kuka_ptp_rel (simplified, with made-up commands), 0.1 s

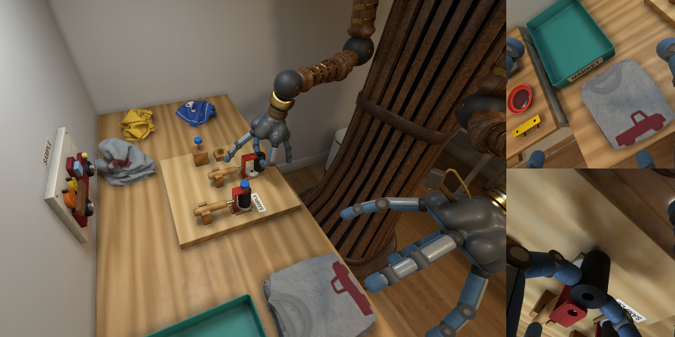R joints 10 -16 -19 111 -13 -83 -62, 475 -179 92, 23 -10 -97, 35 94 -1, 34, tips 0 -27 162, 121 0 175, 0 26 161, -116 0 177. L joints 26 -7 0 120 32 -84 65, 603 326 275, 62 -29 -73, -16 -96 24, 195, tips 0 110 179, 110 0 179, 0 -110 179, -110 0 179. Torso joints 607. Base. Camera 923 337 699, -46 -56 -69, -79 61 3

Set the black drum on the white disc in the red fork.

R: PTP_REL {A1 0.06, A2 1.02, A3 0.04, A4 -0.77, A5 0.33, A6 -0.19, A7 -0.03}
R: GRIP(19.5)
